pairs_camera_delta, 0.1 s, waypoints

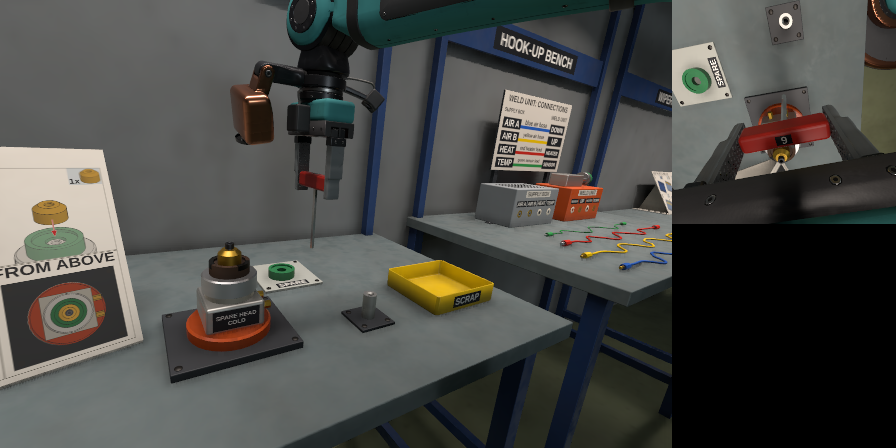R -31 -57 503, -7 97 23, 55 24 -80, 79. Camera 306, 7 -97 -24

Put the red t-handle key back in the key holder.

position x=+37 y=+25 z=+19 rotation rx=-2.5 ry=+33.9 rz=+8.2 grip=-11
